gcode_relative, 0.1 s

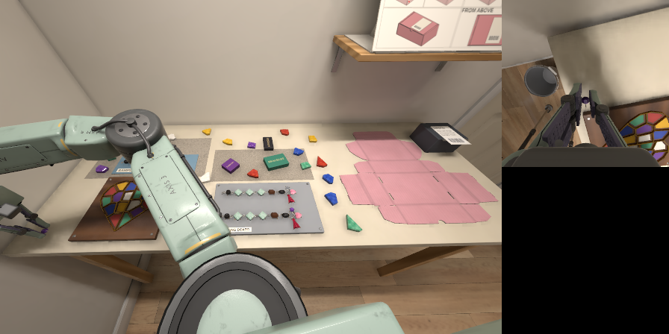R 526 507 834, 1 0 -100, 92 -38 1, 12. Base. Head -11 49. Camera 233 -15 1289, 65 -13 -75, -20 -98 0

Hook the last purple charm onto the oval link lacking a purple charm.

G91 G1 X0.9 Y-23.5 Z1.7 A0.1 B0.2 C-3.1 S9.8
